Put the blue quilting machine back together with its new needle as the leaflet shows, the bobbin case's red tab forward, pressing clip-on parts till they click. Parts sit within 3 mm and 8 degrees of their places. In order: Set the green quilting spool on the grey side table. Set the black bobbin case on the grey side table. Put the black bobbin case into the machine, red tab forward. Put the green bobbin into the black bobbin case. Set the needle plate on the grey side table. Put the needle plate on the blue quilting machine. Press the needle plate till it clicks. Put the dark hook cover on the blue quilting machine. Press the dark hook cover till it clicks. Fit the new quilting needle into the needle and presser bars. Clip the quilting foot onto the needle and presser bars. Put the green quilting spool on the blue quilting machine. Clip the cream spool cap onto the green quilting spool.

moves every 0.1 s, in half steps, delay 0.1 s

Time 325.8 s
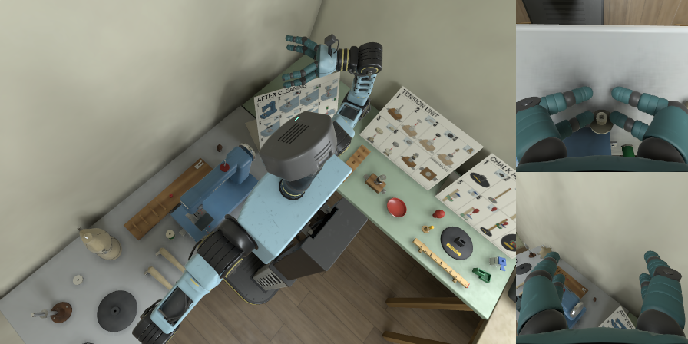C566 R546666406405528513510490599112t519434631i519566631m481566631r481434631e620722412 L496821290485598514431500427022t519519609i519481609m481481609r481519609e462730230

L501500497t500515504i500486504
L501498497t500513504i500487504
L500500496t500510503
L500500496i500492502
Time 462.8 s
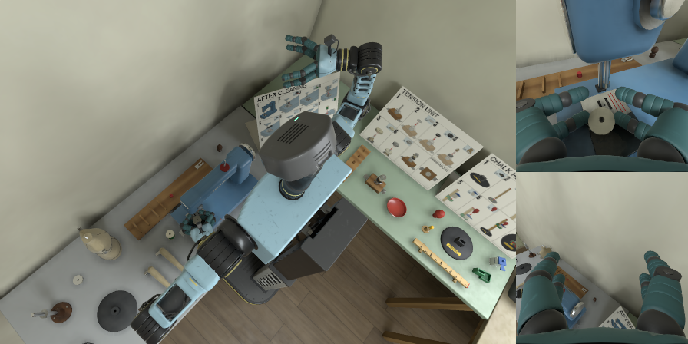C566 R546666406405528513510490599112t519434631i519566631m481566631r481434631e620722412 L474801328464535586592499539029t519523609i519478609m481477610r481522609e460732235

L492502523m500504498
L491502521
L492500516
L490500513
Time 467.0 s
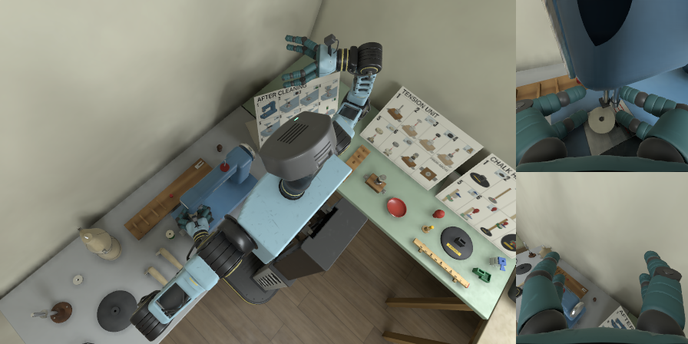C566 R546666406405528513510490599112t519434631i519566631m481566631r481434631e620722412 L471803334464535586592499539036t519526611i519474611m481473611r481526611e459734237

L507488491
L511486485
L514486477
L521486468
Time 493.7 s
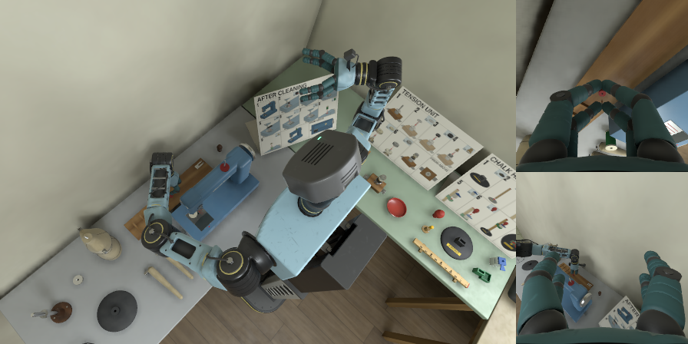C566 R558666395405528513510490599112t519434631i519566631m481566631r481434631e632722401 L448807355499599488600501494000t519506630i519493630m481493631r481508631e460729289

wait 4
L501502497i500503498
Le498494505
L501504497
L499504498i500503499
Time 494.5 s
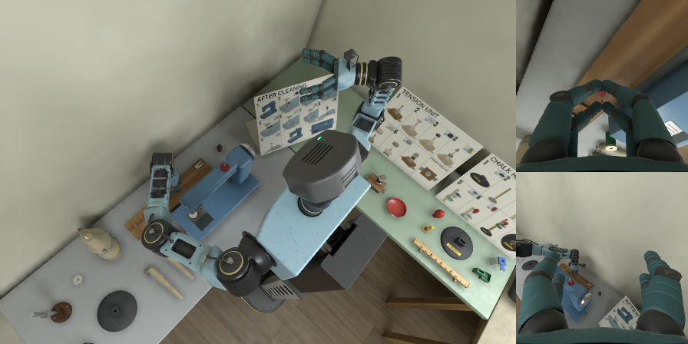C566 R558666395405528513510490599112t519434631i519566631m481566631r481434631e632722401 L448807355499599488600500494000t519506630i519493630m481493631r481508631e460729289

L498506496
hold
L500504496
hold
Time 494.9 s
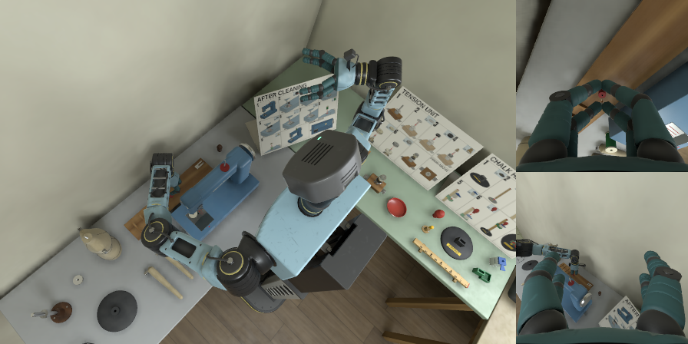C566 R558666395405528513510490599112t519434631i519566631m481566631r481434631e632722401 L448808355499599488600500494000t519506630i519493630m481493631r481508631e460729290

hold
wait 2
Lt500502500i500499499m500500499r500500499
Lt500509501i500492501m500493500r500506500
Lt500513501i500488501m500489500r500511500
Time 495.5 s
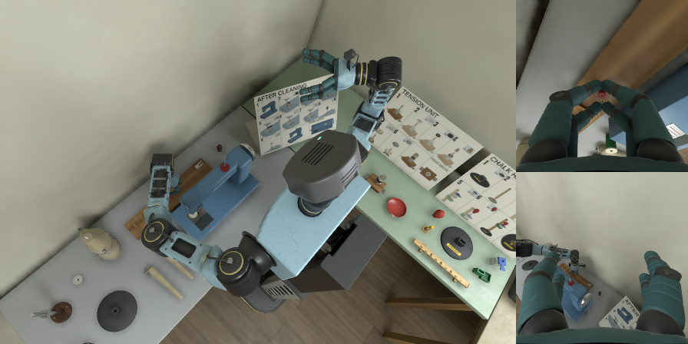C566 R558666395405528513510490599112t519434631i519566631m481566631r481434631e632722401 L448808355499599488600500494000t519506630i519492630m481493631r481508631e460729290

Lt500512501i500489501m500489501r500511501
Lt500507500
Lr500503500
Li500499500m500499500
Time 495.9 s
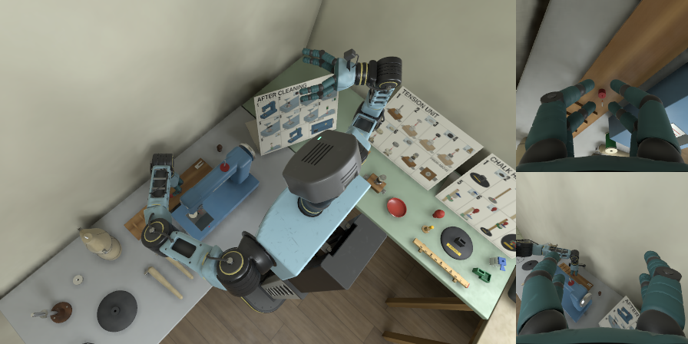C566 R558666395405528513510490599112t519434631i519566631m481566631r481434631e632722401 L448808355499599488600500494023t519520631i519481631m481482631r481519631e460729290

Lt500499500
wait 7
L501490497
L501476497
L499456498
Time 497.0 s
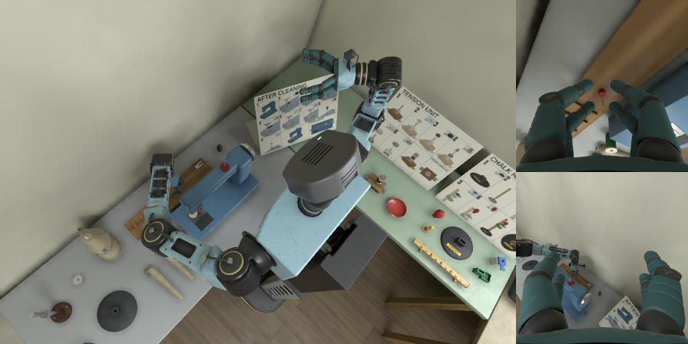C566 R558666395405528513510490599112t519434631i519566631m481566631r481434631e632722401 L448807355499599488600501494022t519519631i519480631m481481631r481519631e460729289

L499444498
L501452497
hold
L501488497
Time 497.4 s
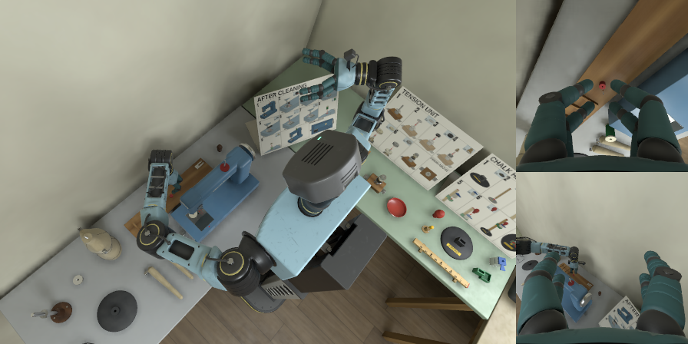C566 R558666395405528512510490599112t519434631i519566631m481566631r481434631e632722401 L448800355498599488600501494022t519519631i519480631m481481631r481519631e457726287

hold
hold
hold
hold
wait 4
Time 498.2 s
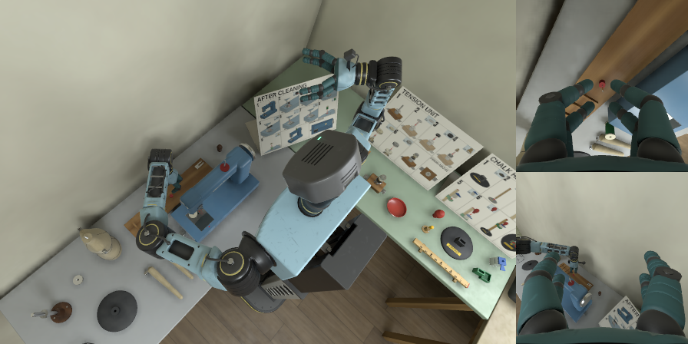C566 R558666395405528513510490599112t519434631i519566631m481566631r481434631e632722401 L448799355499599488600501494022t519519631i519480631m481481631r481519631e457726288

hold
L504498494 B502500500
L509498490 B505500500
L514500486 B509500500
L518502482 B511500500
L521502476 B513500500
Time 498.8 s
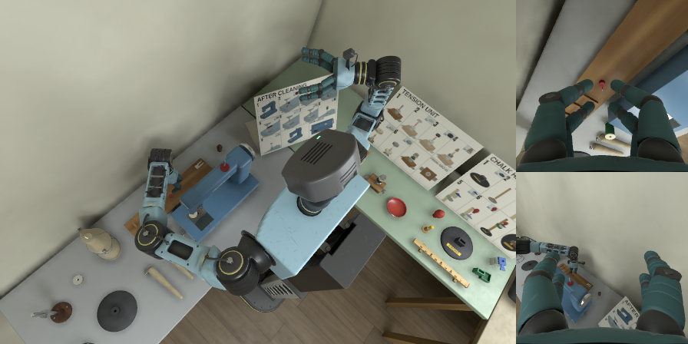C566 R557666396405528513510490599112t519434631i519566631m481566631r481434631e631722402 L448799355499599488600501493022t519519631i519480631m481481631r481519631e456726288

L525500472 B514500500
L528498469 B516500500
L531498470 B516500500
L529498471 B515501500
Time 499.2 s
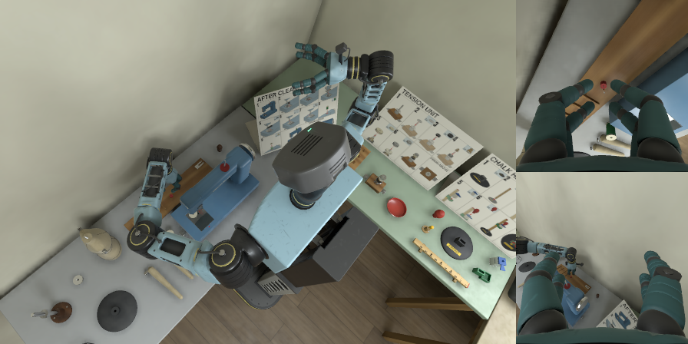C566 R552666400405528512510490599112t519434631i519566631m481566631r481434631e625722407 L447799356498599488600501493022t519519631i519480631m481481631r481519631e449727287

L528500473 B514501500
L524500473 B512500500
L521500478 B510500500
L517498482 B507500500
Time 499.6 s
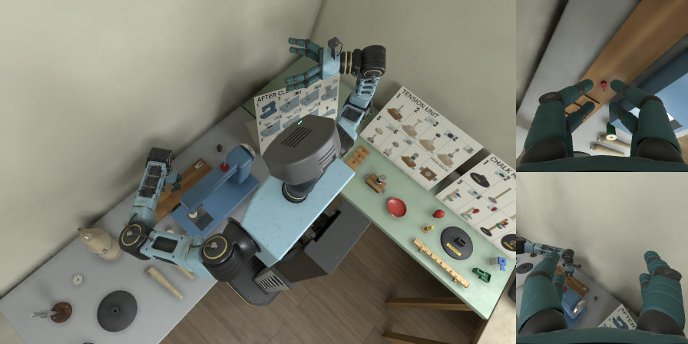C566 R548666404405528512510490599112t519434631i519566631m481566631r481434631e622722410 L447799356498599488600501493022t519519631i519480631m481481631r481519631e445728287

L513498488 B505500500
hold
hold
hold
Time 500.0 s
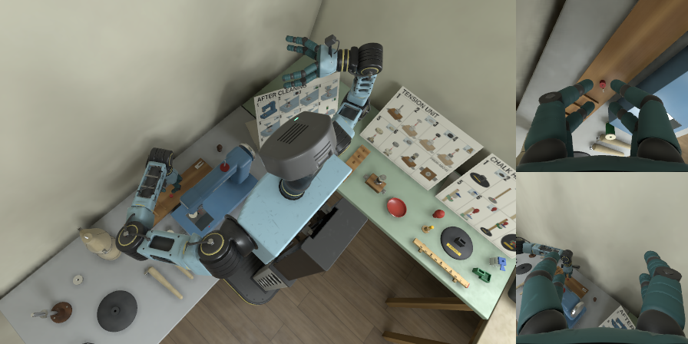C566 R546666405405528512510490599112t519434631i519566631m481566631r481434631e620722411 L448799355499599488600501494022t519519631i519480631m481481631r481519631e443728287

hold
hold
hold
Lt500504501i500497501m500496501r500504501
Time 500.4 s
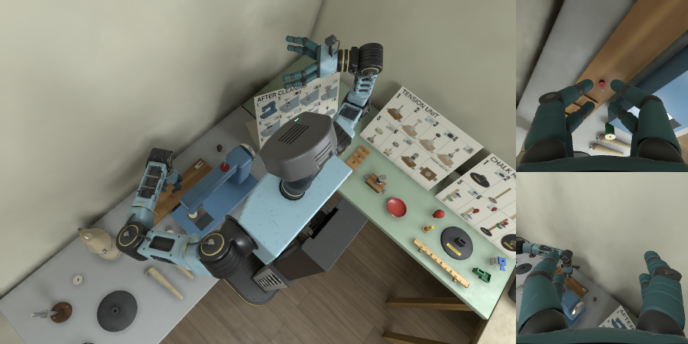C566 R546666405405528513510490599112t519434631i519566631m481566631r481434631e621722411 L448799355499599488600501494022t519519631i519480631m481481631r481519631e444728287

Lt500517504i500484504m500483504r500517504
Lt500531503i500467503m500466503r500534503
Lt500539499i500459499m500459499r500541499
Lt500532496i500466496m500466496r500534496
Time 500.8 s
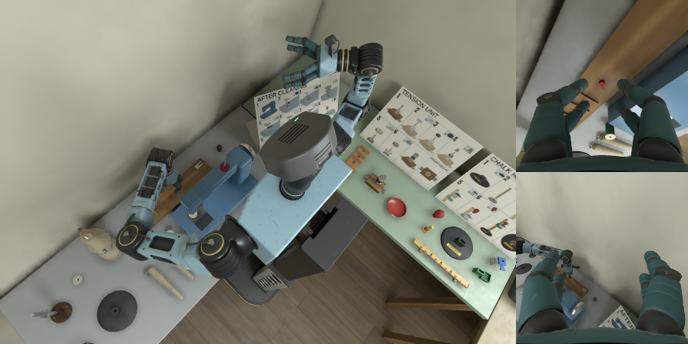C566 R546666405405528513510490599112t519434631i519566631m481566631r481434631e621722411 L448799355499599488600500494064t519541635i519461635m481461635r481539635e444728287

Lr500520496
hold
hold
L501500497506504500500t500498500i500502500m500502500r500498500
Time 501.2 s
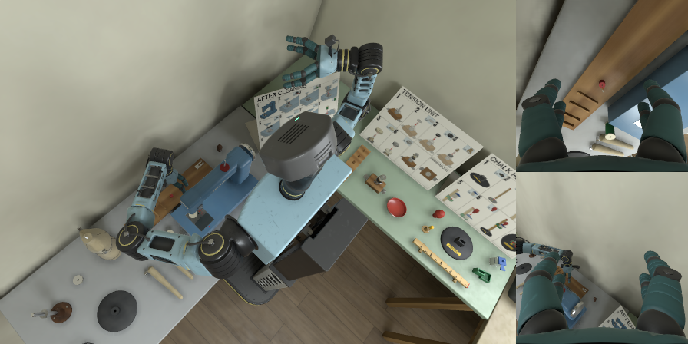C566 R546666405405528513510490599112t519434631i519566631m481566631r481434631e621722411 L448799355499599488600500494112t519566631i519435631m481435631r481565631e444728287

L501502497514508498500t500487500i500512500m500512500r500488500
L501502497523514497500r500488500
L501502497528516495500t500488500i500511500m500511500r500489500
L503502497533520495500t500489500i500511500m500511500r500489500
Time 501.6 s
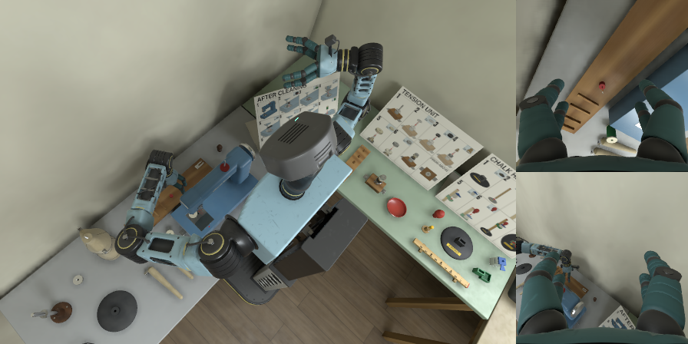C566 R546666405405528512510490599112t519434631i519566631m481566631r481434631e620722411 L448800355499600496599500489094t519554631i519445631m481445631r481555631e443728282

L503502497535522495500t500488494i500511497m500511498r500489497
L503504497536522492500t500488490i500511493m500511494r500489493
L503502497536522492500t500483482i500513486m500512487r500487486
L503502497535522490500t500486485i500516483m500516483r500484483
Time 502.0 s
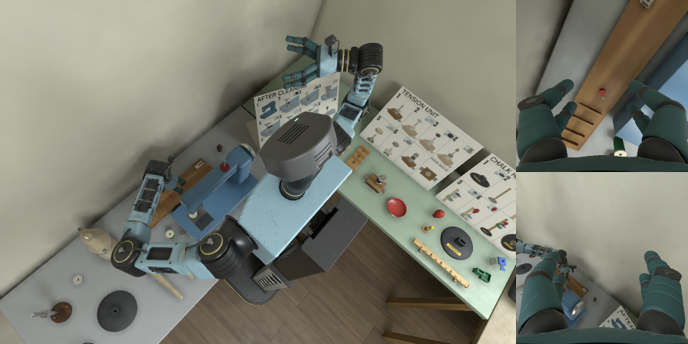C566 R546666405405528512510490599112t519434631i519566631m481566631r481434631e620722411 L448800356503599514597500477066t519539624i519457628m481457628r481542628e442728272

L503502497535522490500t500489489i500514486m500514485r500487486
L502504495534524488500t500491494i500510490m500511489r500490490
L502502495533524486500t500491497i500509494m500509493r500491494
L502502495533524486500t500491498i500508496m500508496r500492496
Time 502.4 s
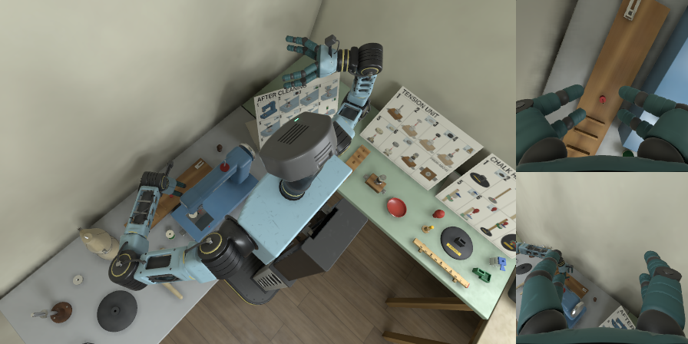C566 R546666405405528512510490599112t519434631i519566631m481566631r481434631e620722411 L449801356512594531594500465035t519524610i519473612m481473612r481527612e443728264

L502502495533524485500i500509498m500509498r500491498
L502502495533522485500t500495500i500506499m500506499
L501502493532522483500i500505500m500506500r500495500
L501502493532524483500t500498499i500503498m500503498r500497498
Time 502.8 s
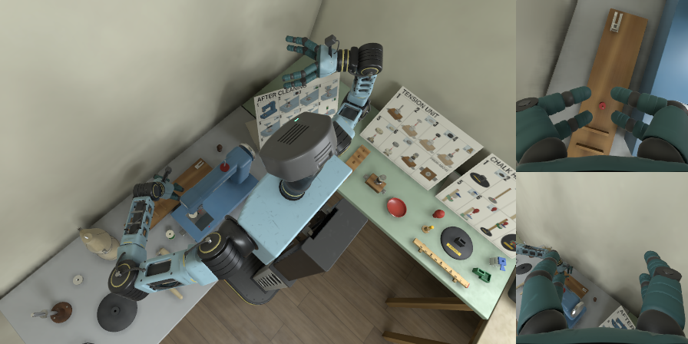C566 R546666405405528512510490599112t519434631i519566631m481566631r481434631e621722411 L450801356523587543589500454020t519517609i519481609m481481609r481519609e443728260

L500502494531524481500t500494496i500509495m500509495r500492495
L500502494531524481500t500500499i500502500m500502500r500498500
L500502494528524480500t500501501m500500501
L500502494528524480500
